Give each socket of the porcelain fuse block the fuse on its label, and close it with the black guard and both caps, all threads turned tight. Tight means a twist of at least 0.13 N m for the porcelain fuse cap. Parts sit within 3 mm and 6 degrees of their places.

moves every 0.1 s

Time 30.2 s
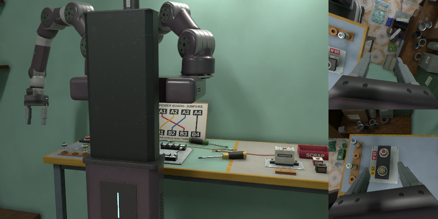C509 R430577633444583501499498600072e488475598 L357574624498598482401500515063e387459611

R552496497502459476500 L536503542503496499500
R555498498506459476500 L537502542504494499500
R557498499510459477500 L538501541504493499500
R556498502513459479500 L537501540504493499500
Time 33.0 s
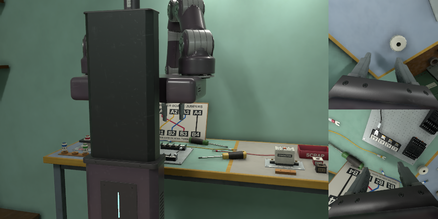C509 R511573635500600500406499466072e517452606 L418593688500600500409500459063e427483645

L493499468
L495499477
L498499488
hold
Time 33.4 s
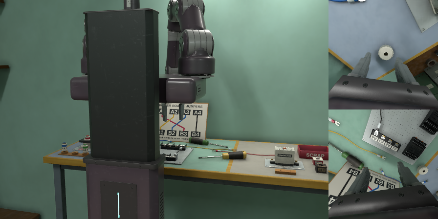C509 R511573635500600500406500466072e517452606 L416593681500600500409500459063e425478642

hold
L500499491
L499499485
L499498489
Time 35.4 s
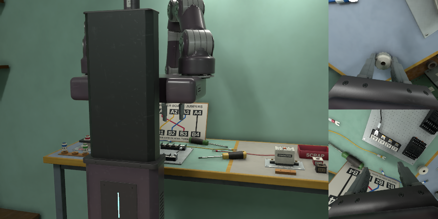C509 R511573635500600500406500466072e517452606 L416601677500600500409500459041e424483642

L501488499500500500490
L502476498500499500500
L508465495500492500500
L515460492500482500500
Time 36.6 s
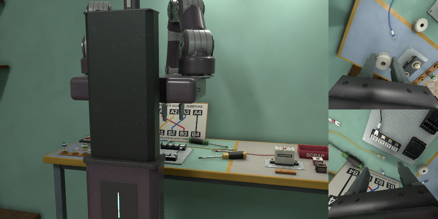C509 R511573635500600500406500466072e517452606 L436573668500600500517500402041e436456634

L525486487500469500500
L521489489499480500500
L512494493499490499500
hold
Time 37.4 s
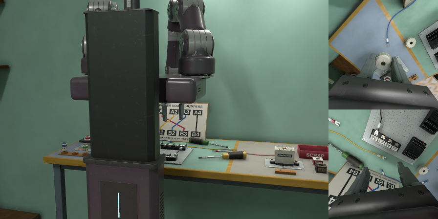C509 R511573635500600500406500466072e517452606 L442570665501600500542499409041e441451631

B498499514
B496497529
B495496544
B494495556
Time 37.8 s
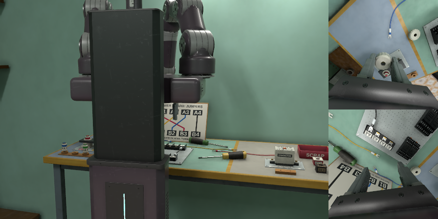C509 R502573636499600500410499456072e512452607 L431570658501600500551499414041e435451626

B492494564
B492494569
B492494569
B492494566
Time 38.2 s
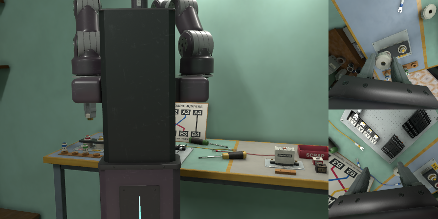C509 R485573635500600500421500439072e500452609 L410570641501600500568499427041e421451611

L501499500500500501500 B493495559
B494496549
B496497537
B498498522
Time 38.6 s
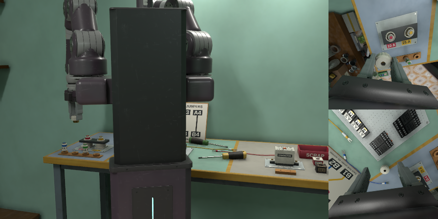C509 R473573632500600500430500428072e491452608 L398570628500600500577500436041e413451598

hold
L502499500
hold
hold
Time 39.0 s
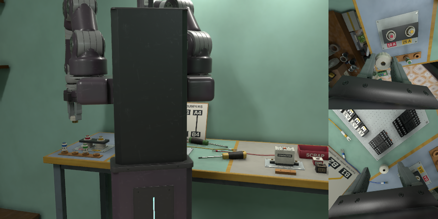C509 R473573632500600500431499428072e491452608 L398570628500600500577500437041e412451597

hold
L509508503500488500500
L517518509500474500500
L521522512500464500500
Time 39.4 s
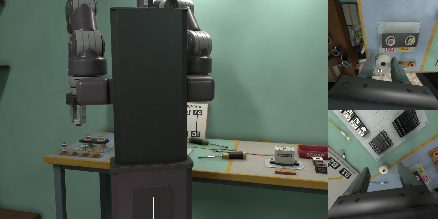C509 R473573632500600500431500428072e491452608 L403575631500600499591500459041e414454600

L522522511501460500500
L520520509501466500500
L516516507501476500500
L509508504501487500500
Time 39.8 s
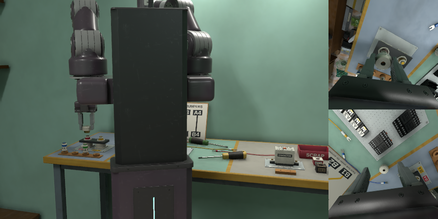C509 R473573632500600500431500428072e491452608 L410583635500600500600500503041e418462605

L503502501
hold
L501499499
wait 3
L501499498
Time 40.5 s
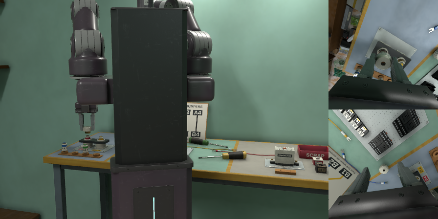C509 R473573632500600500431500428072e491452608 L410584635500600500600500504041e419463606

hold
hold
hold
L500505500499500500504
L499511500
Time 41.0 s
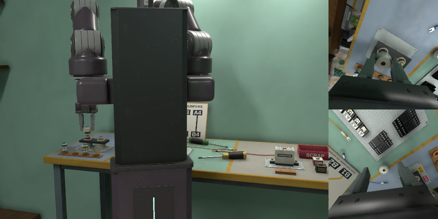C509 R473573632500600500431500428072e491452608 L410585635500600499600500504041e418464606

L499512500
L500511500
L501509499
L502507498500504500500
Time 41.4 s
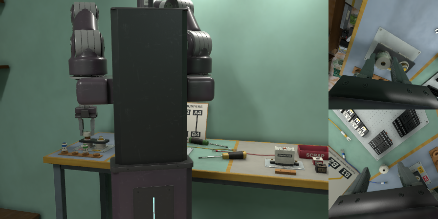C509 R473573632500600500431500428072e491452608 L410590635500600499600500504041e418469608

L501504499500523500500
L501502499501544500500
L501502499500553500500
L501502499500555500500
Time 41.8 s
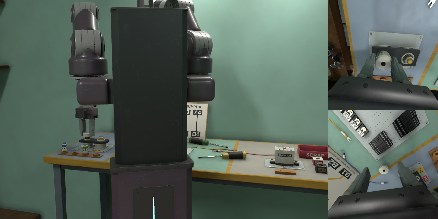C509 R473573632500600500431500428072e491452608 L410591635500600499588500452041e418469608

L501502499500555500500
L500502499500556500500
L500502499500556499500
L500502499500555500500
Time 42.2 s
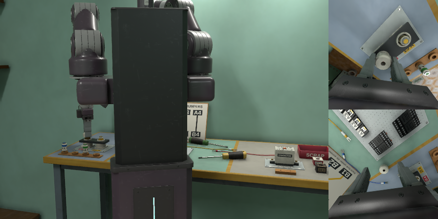C509 R473573632500600500431499428072e491452608 L410591635500600499523499403041e418469608

L500502499500555500500
L500502499500556500500
L500502499499556500500
L500502500499555500500
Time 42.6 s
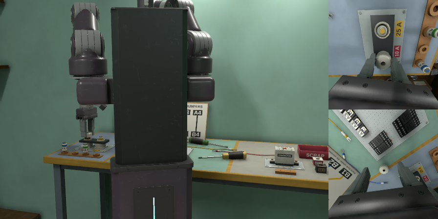C509 R473573632500600500431500428072e491452608 L410591635500600500444500417041e418469608

L500502500499555500500
L500502500499556500500
L500502500499556500500
L501502500500556500500
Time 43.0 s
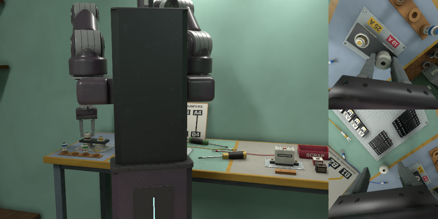C509 R473573632500600500431500428072e491452608 L410591635500600500401500486041e418469609

L501502500500555500500
L501502500500555500500
L501502500500556500500
L501502500500556500500
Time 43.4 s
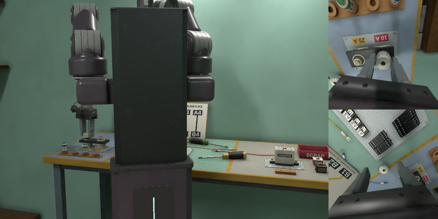C509 R473573632500600500431500428072e491452608 L410591635500600500423500564041e418469609

L501502500500555500500
L501502500500555500500
L501502500500556500500
L501502500500556500500
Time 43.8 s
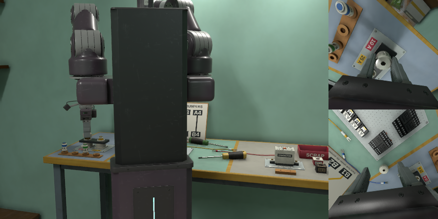C509 R473573632500600500431500428072e491452608 L410591635500600499496501600041e417469609

L502502499500556500500
L502502499500556500500
L501502499500555500500
L501502499500552500500
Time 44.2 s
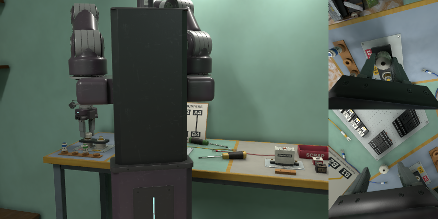C509 R473573632500600500431500428072e491452608 L410591635500600499571500570041e418469609

L501502499500533500500
hold
hold
hold
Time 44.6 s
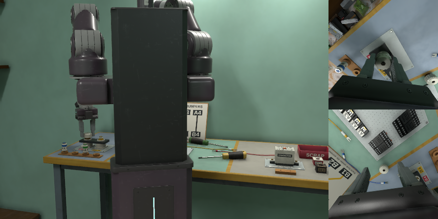C509 R473573632500600500431500428072e491452608 L410591635500600499588500547041e418470609

L501502499500477500510
L501502499500454500509
L501500499500446500500
L501498499500446501500
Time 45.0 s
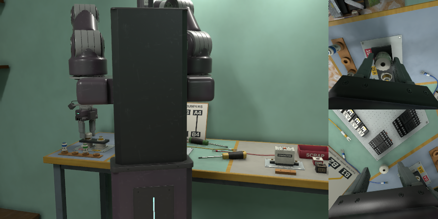C509 R473573632500600500431499428072e491452608 L410592635500600499551500586050e417470609

L501498499500445501500
L501498499500445500500
L501499499500445500500
L501499499500445500500
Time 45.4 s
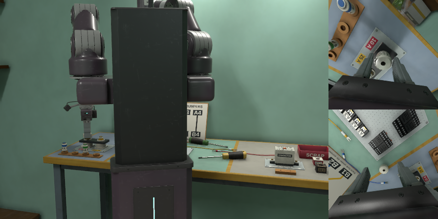C509 R473573632500600500431500428072e491452608 L410592635500600499470501595050e418470609

L501499499500445500500
L500499499500445500500
L500499499500446501500
L501498499500446501500
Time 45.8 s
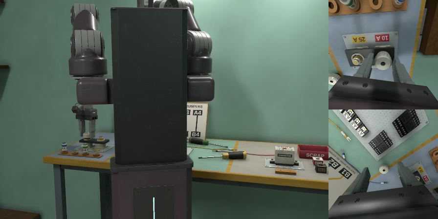C509 R473573632500600500431500428072e491452608 L410592635500600499409500542050e418470609

L501498500500445500500
L501499499500445500500
L501499499500445500500
L501499499501445500500
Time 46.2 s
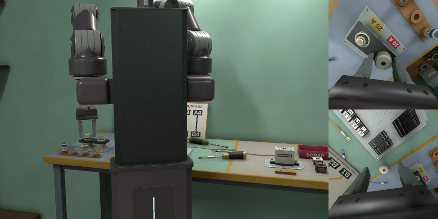C509 R473573632500600500431500428072e491452608 L410592635500600499408499461050e418470609

L500499500501445500500
L501499499500445500500
L501498499500445500500
L501498499500446500500
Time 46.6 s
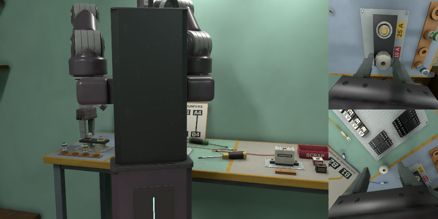C509 R473573632500600500431500428072e491452608 L410591635500600499467499405050e418469609

L501499499500446500500
L501499499500445501500
L501499500500445501500
L501498500500445500500
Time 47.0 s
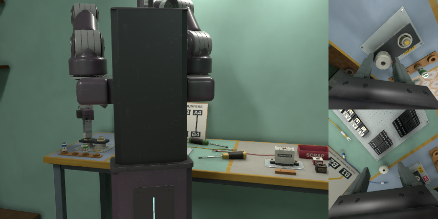C509 R473573632500600500431500428072e491452608 L410591635500600499548499412050e418469609

L500498499501445500500
L500499499501445501500
L501499499500445500500
L501499499500449500500
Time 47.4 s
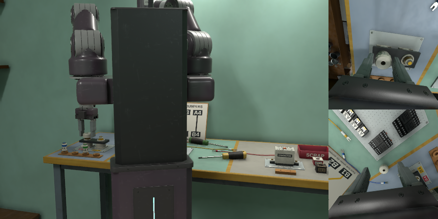C509 R473573632500600500431500428072e491452608 L410591635500600499597500477050e418469609

L501499499500469500500
L501499499500489500500
hold
hold
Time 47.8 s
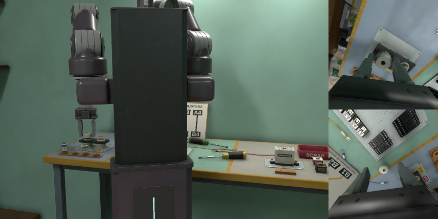C509 R473573632500600500431500428072e491452608 L410591635500600499600500505050e418469609

L501499500500524500487
L501499500500547500500
L501499499500555500500
L501499499500555500500
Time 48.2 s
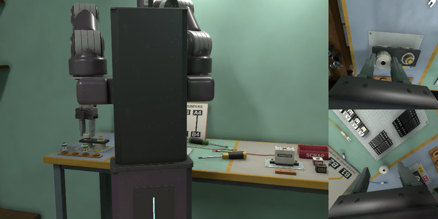C509 R473573632500600500431500428072e491452608 L410591635500600499587499452041e418469609

L501499499500555500495
L501499499500555500500
L501499499500554500500
L501499499500554500500
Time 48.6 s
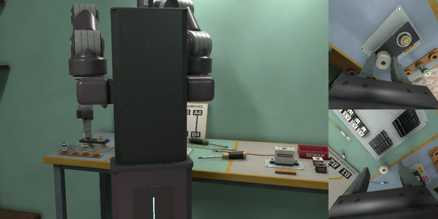C509 R473573632500600500431500428072e491452608 L410591635500600499523499403040e418469609

Re500501502 L501499499500555500500e500502497
L501499499500555500500
L501499499500555500500
L501499499500555500500
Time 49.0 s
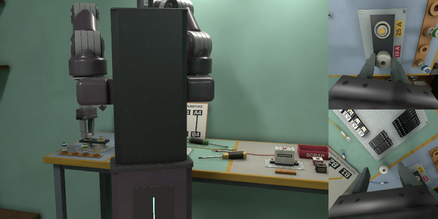C509 R473573632500600500431500428072e491452608 L410591635500600500443499418040e418469608

L501499500499555500500
L501499500499555500500
L501499500500555500500
L501499499500555500500
